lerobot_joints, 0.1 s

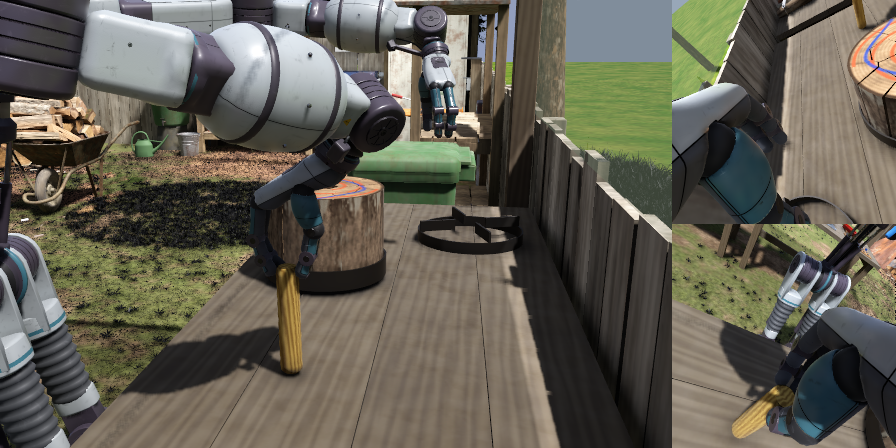R joints 96 60 -101 101 119 -93 -118, 513 -321 1026, 0 0 -100, -91 40 0, 26, tips 22 34 153, 30 81 154, 6 79 154. L joints 104 41 -104 53 136 -73 -77, 832 329 1146, 0 0 -100, -17 99 0, 85, tips 21 -5 153, 30 -110 155, 6 -111 155. Torso joints 560. Base. Camera 563 -1286 1344, 2 97 -26, 100 -2 -1
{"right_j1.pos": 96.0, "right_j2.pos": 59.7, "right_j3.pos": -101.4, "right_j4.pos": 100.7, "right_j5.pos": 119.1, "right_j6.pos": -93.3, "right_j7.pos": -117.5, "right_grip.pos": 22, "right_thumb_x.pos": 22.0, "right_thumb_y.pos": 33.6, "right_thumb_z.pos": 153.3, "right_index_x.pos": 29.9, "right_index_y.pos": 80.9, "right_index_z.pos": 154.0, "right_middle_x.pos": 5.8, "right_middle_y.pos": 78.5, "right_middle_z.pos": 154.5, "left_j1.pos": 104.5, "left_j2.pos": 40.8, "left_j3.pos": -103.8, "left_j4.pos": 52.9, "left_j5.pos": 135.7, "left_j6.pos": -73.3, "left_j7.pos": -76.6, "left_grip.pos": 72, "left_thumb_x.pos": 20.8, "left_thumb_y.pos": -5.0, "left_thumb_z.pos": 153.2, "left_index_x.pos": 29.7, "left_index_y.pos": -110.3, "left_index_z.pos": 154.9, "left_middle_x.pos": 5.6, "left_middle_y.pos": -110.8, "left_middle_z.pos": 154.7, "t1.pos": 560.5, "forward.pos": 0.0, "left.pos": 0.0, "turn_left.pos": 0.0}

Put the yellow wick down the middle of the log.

{"right_j1.pos": 97.3, "right_j2.pos": 60.0, "right_j3.pos": -100.0, "right_j4.pos": 101.6, "right_j5.pos": 120.2, "right_j6.pos": -95.1, "right_j7.pos": -116.0, "right_grip.pos": 9, "right_thumb_x.pos": 22.6, "right_thumb_y.pos": 40.4, "right_thumb_z.pos": 152.1, "right_index_x.pos": 29.9, "right_index_y.pos": 75.9, "right_index_z.pos": 153.0, "right_middle_x.pos": 6.3, "right_middle_y.pos": 75.8, "right_middle_z.pos": 153.3, "left_j1.pos": 104.4, "left_j2.pos": 40.8, "left_j3.pos": -103.8, "left_j4.pos": 52.9, "left_j5.pos": 135.8, "left_j6.pos": -73.3, "left_j7.pos": -76.6, "left_grip.pos": 71, "left_thumb_x.pos": 20.9, "left_thumb_y.pos": -4.8, "left_thumb_z.pos": 153.2, "left_index_x.pos": 29.6, "left_index_y.pos": -110.5, "left_index_z.pos": 154.9, "left_middle_x.pos": 5.5, "left_middle_y.pos": -111.0, "left_middle_z.pos": 154.7, "t1.pos": 560.6, "forward.pos": 0.1, "left.pos": 0.0, "turn_left.pos": 0.0}
